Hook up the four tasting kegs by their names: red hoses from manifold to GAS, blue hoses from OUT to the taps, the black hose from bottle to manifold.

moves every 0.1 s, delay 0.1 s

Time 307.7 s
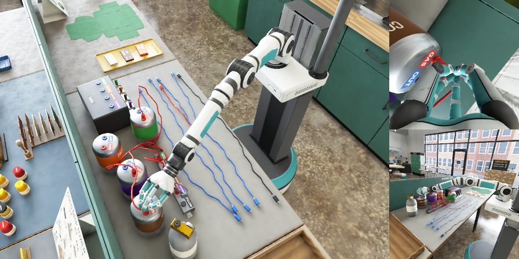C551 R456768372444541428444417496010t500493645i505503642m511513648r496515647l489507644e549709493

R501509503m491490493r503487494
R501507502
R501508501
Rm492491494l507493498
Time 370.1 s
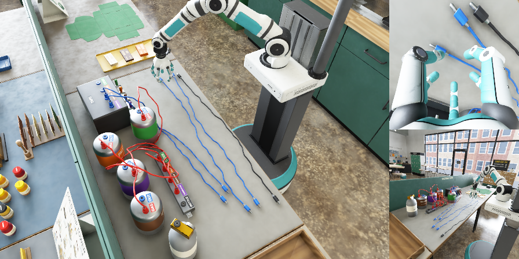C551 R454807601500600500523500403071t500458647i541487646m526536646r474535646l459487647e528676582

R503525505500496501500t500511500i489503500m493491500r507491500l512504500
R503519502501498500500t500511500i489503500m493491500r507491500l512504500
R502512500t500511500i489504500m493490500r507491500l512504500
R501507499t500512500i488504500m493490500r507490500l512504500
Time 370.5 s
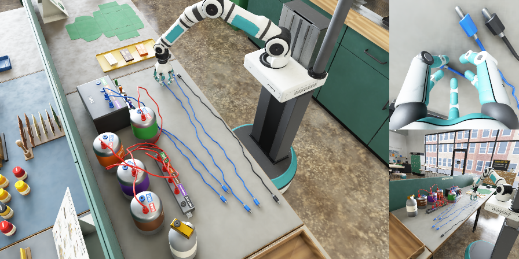C551 R455818603500600500531500405045t500471647i529490647m518526647r482525647l472491647e525683584

Rt500512500i488504500m493490500r507490500l512504500
Rt500512500i488504500m493490500r507490500l501500500
Rt500508499i494502500m497495500
Rt500507498i494502499m496495499l499498498
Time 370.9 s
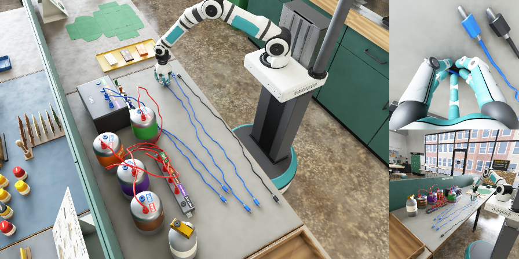C551 R455819603499600500531501405021t500482648i517495647m511515647r489515647l479495648e525684584

Rt500506497i494502496m495495496r505495496l509502496
Rt500513492i484505489m488486489r511486489l521506490
Rt500520487i476508482m483479481r517479481l529509483
Rt500521486i475508481m482477479r518477479l530508481
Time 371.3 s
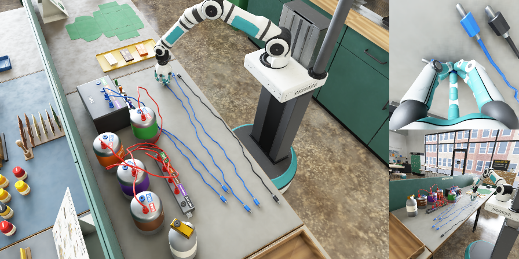C551 R455819603500600500531500405011t500488646i510497645m509511646r491511646l482495646e524684584

Ri479506484l526506482
hold
hold
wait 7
R502496499
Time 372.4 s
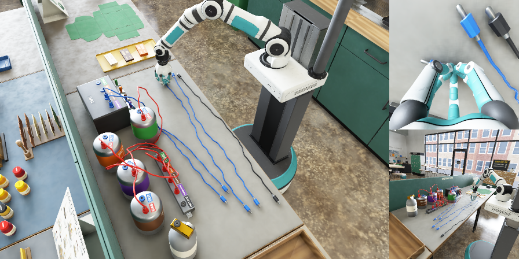C551 R455820603500600500531500405008t500490645i505499642m509509645r492510645l488498644e524684584

R502489499
R500478499t500517490i484505488m484482484r515481484l520504487
R499470498500501501500t500511494i491502495m489488491r510487491l512501493
R498466496501507505500t500508495i495501497m491491493r508490493l509500495
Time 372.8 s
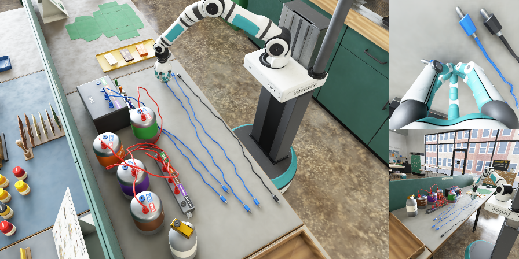C551 R455813603500600500530500405008t500490646i505499642m509509645r492510646l488498644e526681584

R496466495501515510500
R494464493501519513500t500509495
R493462491501520515500m491492493
R490461489499520517500
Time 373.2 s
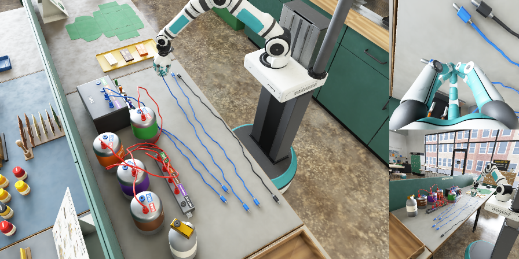C551 R452798600484599503508505400008t500489646i505498642m509508645r491510646l487498644e533668581

R488462488497520517500
R486464487496520517500
R484466486495519518500
R483467485493518519500t500499500i506498504m497501501r501502500l497496502
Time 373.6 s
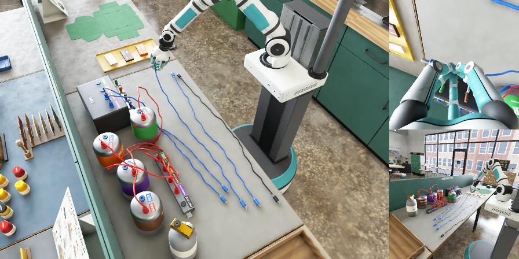C551 R445782595461592508476498403008t500489646i505498642m509508645r491510646l487498644e542656576

R482469484491517519500t500504497i500500501m495497497r505496496l504499498
R480471483490516518500t500509495i495502497m491492493r509491493l510500495
R479473483489515517500i494503496l512501494
R477475481488514518500i494502496r509490493
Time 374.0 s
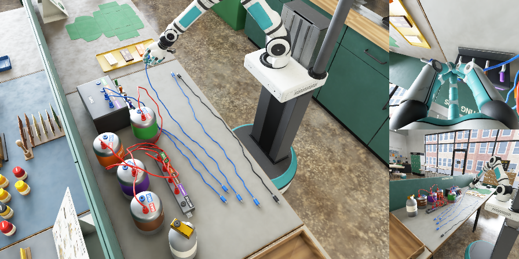C551 R436768588439579509456475414009t500488646i505499643m509509646r491510646l486498645e548650571

R476476480486512518500t500511494i493502495m490490491r510489492l512501493
R475479478482510517500t500513493i491503494m488488490r511487490l515502492
R473481477479509517500t500514492i488504492m486486488r512485488l517503490
R473484478478507516500t500516490i486505490m485484486r514483486l519504488
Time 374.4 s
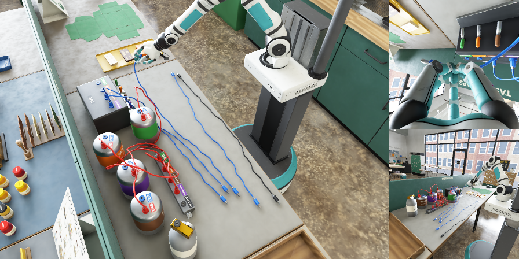C551 R424758579422562505452445432009t500489646i505498643m510509646r492510646l487498645e548650568

R473487479478506515500t500517489i484505488m483482484r515481484l521504486
R473490479477504513500t500518488i483506487m483481483r516480483l522504485
R473492480475502512500t500516489i486505489m484484485r514482485l519504487
R473495481475500510500t500516490l519504488
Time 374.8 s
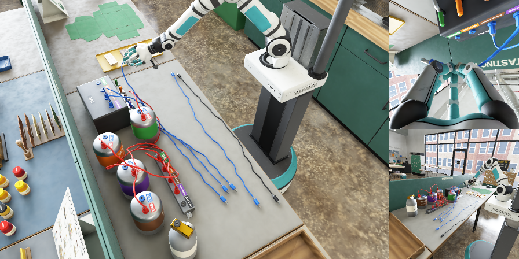C551 R411753569410544493462417459008t500489646i504498643m509508646r492510646l487498645e542655567

R473498481475499509500m485484486r514483486
R473500482474498508500m485484485r514482485
R474502482474496507500
R474505483474495506500
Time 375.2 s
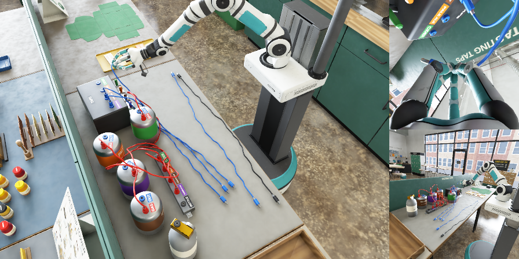C551 R398752560406527477474404494008t500489646i504498643m509508646r492510646l487498645e533665568

R474508484474493504500r514483486
R475510485475492504500i486505490m485484486
R477511486477491504500
R480512489482492503500m485485486r513483486l518504488
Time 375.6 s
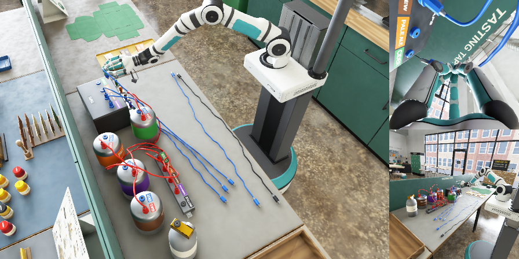C551 R386756552409509460479407529008t500489646i504498643m509508646r492510646l487498645e523682569

R483511492488494502500
R489508494494497501500i487505490
R494505495
R497501497t500514491i489504492m487487488r512485488l516503490
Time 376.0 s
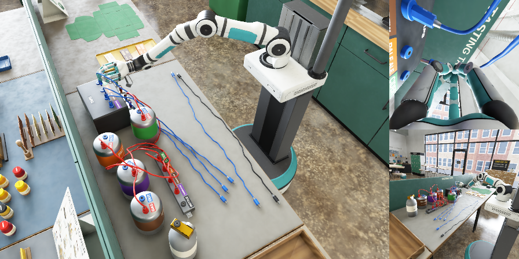C551 R379760548412500453478412541008t500489646i504498643m509508646r492510646l487498645e517699570

Rt500509495i495502497m491492493r508491493l509501495
Rt500507496i498501498m492494495r506493495l507500496
hold
hold
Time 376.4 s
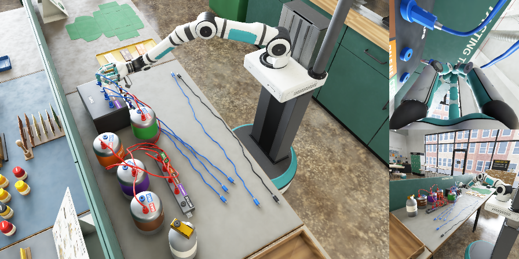C551 R379761547412500453478411541008t500489647i504498642m509508646r491510646l487498645e517701570

R502505500
R503510500t500508496i497502499r507492495
R503510500i497502498m492494494r507492494l509501496
R502506500
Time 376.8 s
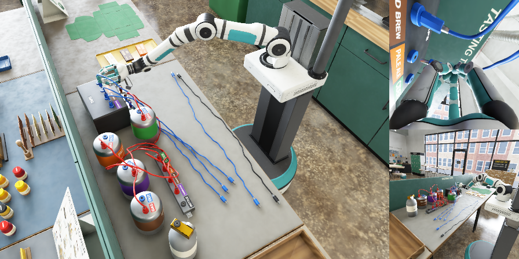C551 R379764547412500453478411541008t500489647i504498642m509508646r491510646l486498645e516703570

R501505500t500501500i506499505m498502501r500502501l497497502
R501505500t500503498i503499502m496500499r503498498l501498500
R502507500t500508496i498501499m493495496r507493495l507500497
R501508501m492494495
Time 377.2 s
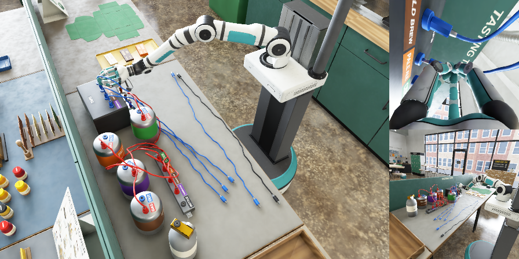C551 R379767547412500453478411541011t500487647i505498643m510509646r490511647l485498646e516705570

R500507501l508499496
R500506500t500508495i497501498m491492494r507491494l509499496
R502506499t500509495i496501498m490491493r508490493l510499495
R504506499t500500499i506497504m498501500r501500500l499496502
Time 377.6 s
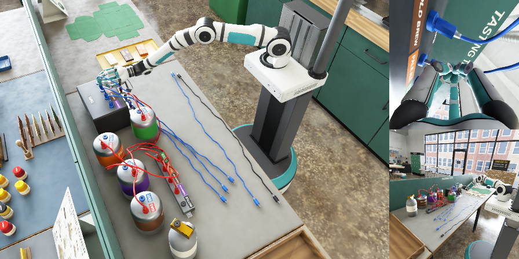C551 R378768547412499453479411541010t500489647i504499642m510510647r492511647l486499645e515708570

R505507501t500504498i502499502m494496497r504495497l504497499
R504507503t500508495i496500498m490491493r507490493l509499495
R501506503t500512493i491502494m487487489r510485489l515499492
R499503502l514499492
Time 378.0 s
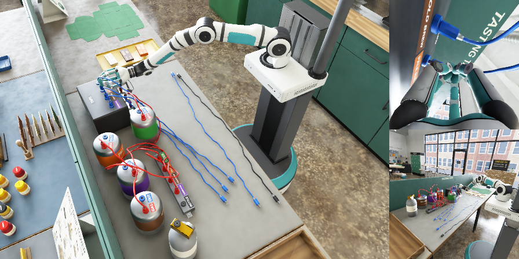C551 R379769548412499453479411541011t500489646i504499643m510510647r492513647l487500645e515708570

R500503500
R501503499t500512493i492502494m487487489r510484489l515500492
Rt500513493i491503494m486486488r510483488l516500491
hold
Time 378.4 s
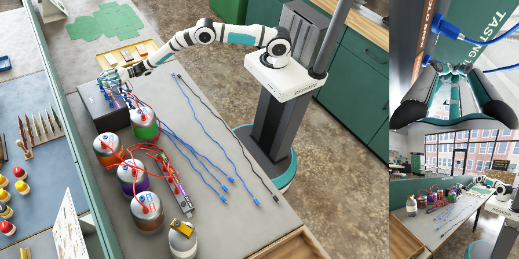C551 R379770548412499453479411541010t500490646i503499642m510509647r493513647l487501645e515709570

hold
R502506499504500493500t500512493i492502494m487487489r510484489l514499492
R501511498509500486500t500511493i493502495m488488490r509484489l513499492
R502515498511500483500t500510494i494501496m488489491r508485490l512498493
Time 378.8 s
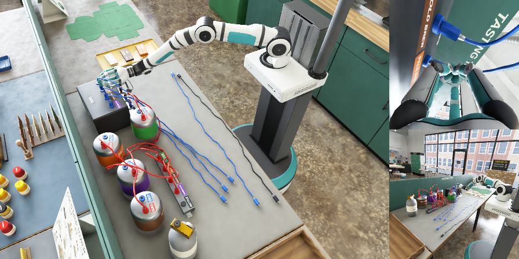C551 R378770547412506453473411538009t500491646i503500642m510509647r493513647l487502645e515707570

R502519499511500483500t500509495i495500497m489489491r507485491l511497494
R502521499510500483500l511496495
R503523499510500483500
R503525500508500485500
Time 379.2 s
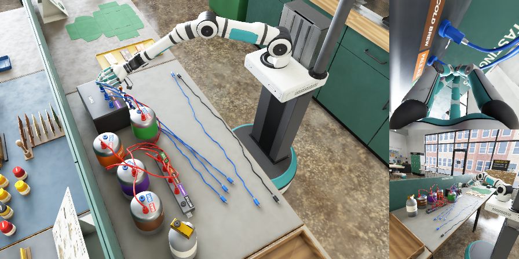C551 R378772546416531455455414524010t500494645i503503641m511511648r494516648l488506643e517700569

R503527501506501488500t500505497i495497498m488487491r506483491l510492497
R503524502504501492500i496497498m488488491r505483491l508491498
R504524503i496496499r505484492
R502516502t500504498m488488492
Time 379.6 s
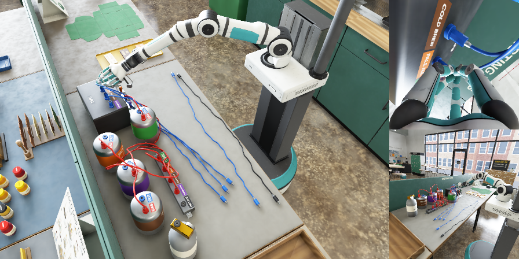C551 R379773546420542458447417519011t500495644i503504641m512512648r495517648l489508642e517698568

R500508501l507490499
R499506501501500497500
Rt500505497i497497500m489490492
Rt500505497i499497500m490491493r504486493l506492499
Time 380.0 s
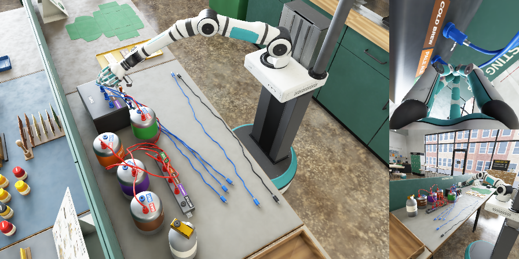C551 R379772546421544458445418518011t500492646i503502641m511510648r494516648l489506643e518696568

Rt500504497i500497501m491492494r503488494l505492499
R501508501t500504498m491493495r504489495l503494500
R501503501t500494500i510494504m497501497r498497497l495492502
R501498500t500479502i527489506m507515500r488511500l480487504
R501497500t500470501i538486505m514525499r481520499l469484504
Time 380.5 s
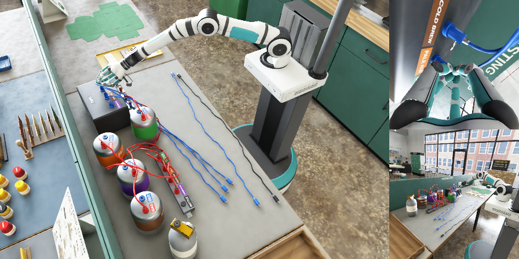C551 R379771547421544458445419518013t500488646i505500642m511510647r494515647l488504643e518696568

R502497500t500468500i534489504m516527501r480521500l469482503
R504494502t500478499m517527501r487515500l481490501
R508493504t500490499m515525501r494507500l492495500
R515492507t500498500m514524501l498499500
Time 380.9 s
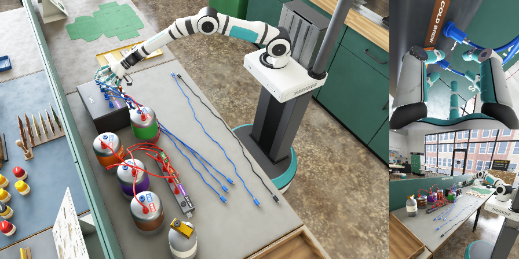C551 R380771547421546458444419518067t500455646i540487647m522528644r474535647l458486647e518694568

R521492510m511520501
R528490514m510518501
R535492517m505510501
R540494521m496494501
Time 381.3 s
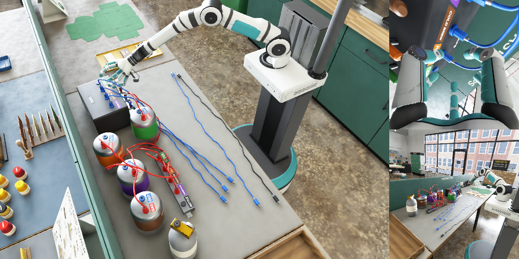C551 R390769553421545458444419518084t500455647i542487647m534548645r473536647l457486647e522684570

R542494522501500500500m493488501
R540491521505500501500m493488501
R535488517511501503500
R530487515518502504500
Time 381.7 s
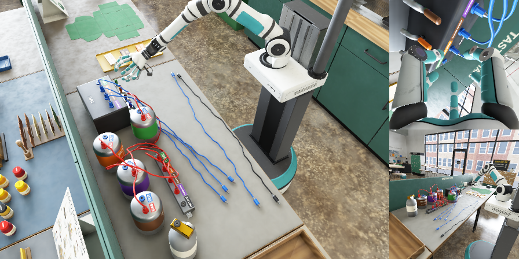C551 R407765562420546461446417514076t500455647i542487647m528539647r473536647l457486647e530670574

R528488514524501504500
R528489515526500503500
R528489516527500501500
R528490516527499498500
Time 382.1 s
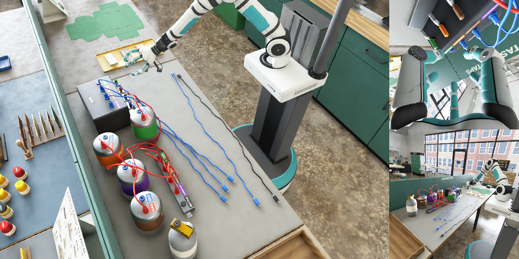C551 R419761569417552480451414484075t500455647i542487647m526537647r473536647l457486647e541657572

R528492516526498496500
R526494517524497495500
R525495517522496494500
R523497516519496492500
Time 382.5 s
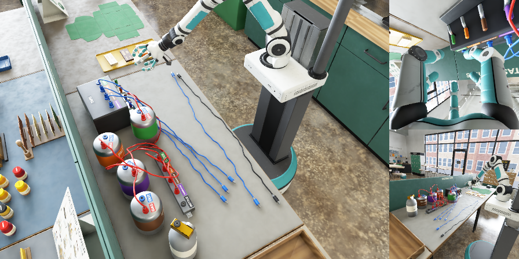C551 R431758577421561498447430452074t500455647i542487647m526537647r473536647l457486647e551648569

R520499515515496492500
R517500514513495493500
R518501515513495492500
R524504518514492489500
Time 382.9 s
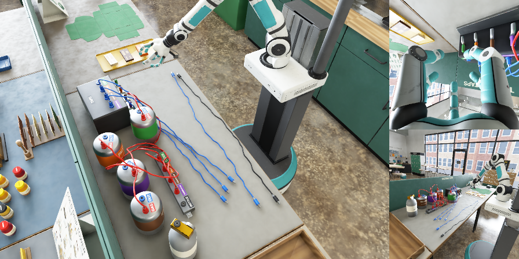C551 R439758584428569508444449434074t500455647i542487647m526537647r473536647l457486647e556644569

R529507522515489485500
R526509522512489485500
R520510517508490488500
R517510514506490489500
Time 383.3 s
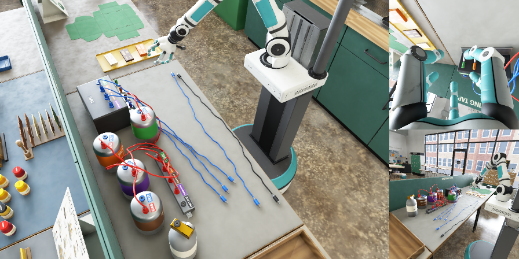C551 R451762592441580512448474418074t500455647i542487647m526537647r473536647l457486647e560642570

R519513514507489488500
R522519517507486485500
R523524519507483482500
R521528519505481481500
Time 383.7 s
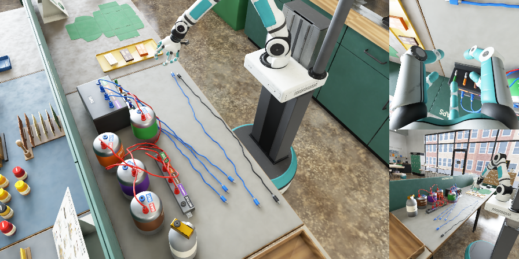C551 R460770599457590510462492408074t500455647i542487647m526537647r473536647l457486647e559643573

R519531517504480482500
R518532515502480482500
R515533512500480483500
R512534511499480484500
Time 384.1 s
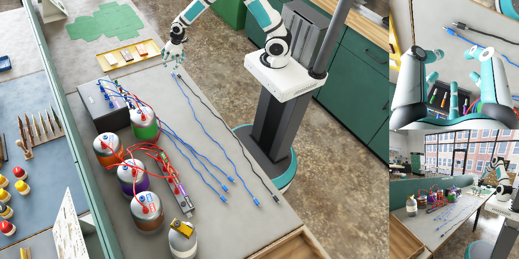C551 R468784606481598505492503400074t500455647i542487647m526537647r473536647l457486647e550650579

R509532508498482486500
R506527505498487490500
R504521503499492495500
R503514501500496498500
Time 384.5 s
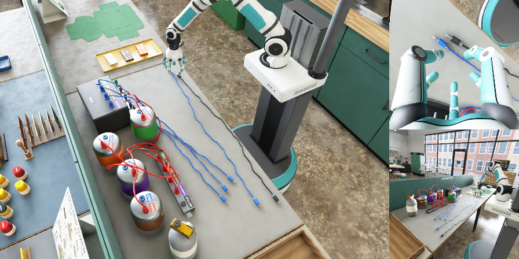C551 R472798609499600500516500401074t500455647i542487647m526537647r473536647l457486647e540661585

R502507500
R501502499
hold
R501499500
hold
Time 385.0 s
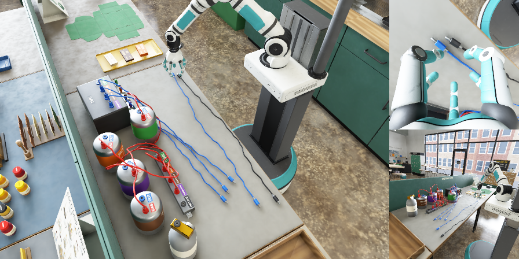C551 R472801609500600500518500402074t500455647i542487647m526537647r473536647l457486647e538664586

R502502499497502500500
R503508497490504499500
R503514496485505498500
R503517495483506498500
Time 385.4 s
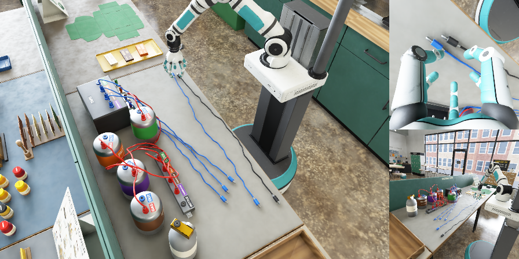C551 R473804608501599490514490402074t500455647i542487647m526537647r473536647l457486647e537666588

R503518495485506499500
R502517497489504500500
R502515498493502500500
R502512499
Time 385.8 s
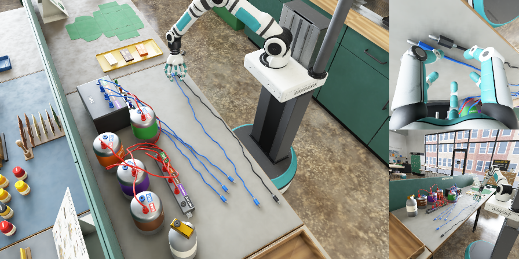C551 R473812606502595470507470405074t500455647i542487647m526537647r473536647l457486647e533675595

R502508499
R501505500
R503502501
R507500502
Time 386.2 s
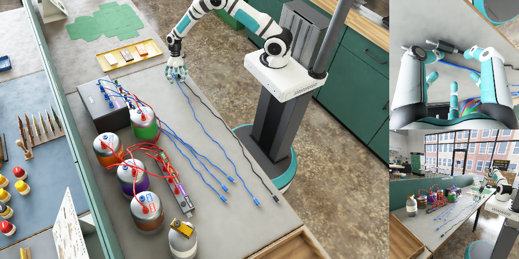C551 R473816606502595469506469405074t500456646i542487647m526537647r473536647l457486647e532679597

R510500502
R510500503
R511500504
R511500504t500498501
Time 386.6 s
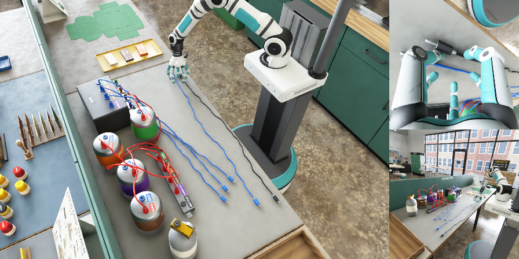C551 R477816607501595469506469405073t500457646i542487647m526537647r473536647l457486647e533677597

R509496503t500497501
R506490501
R500483500503500500500t500499500
R493477500508500500500
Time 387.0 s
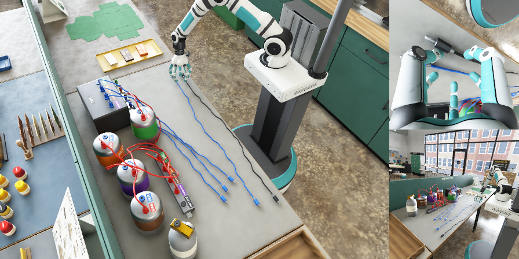C551 R479812609501596471506471405075t500454647i542487647m526537647r473536647l457486647e536673597

R488476499513500500500t500501500
R486478500516500501500
R486481500515500501500
R489486499512500501500
